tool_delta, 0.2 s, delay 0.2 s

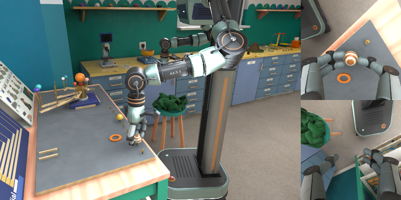R 95 430 1406, 0 100 3, -7 3 -100, 60, tips 0 -39 146, 12 38 146, -12 38 146. L -47 438 651, -1 100 0, -32 0 -95, 24, tips 0 22 129, 12 -20 131, -12 -19 130. Base. Camera 477, 0 39 92, 100 -1 0

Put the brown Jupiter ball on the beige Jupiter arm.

R500500500500500500501t500500500i500501500m500501500 L494497478500500500485t500495499i500504498m500503499 B500500500
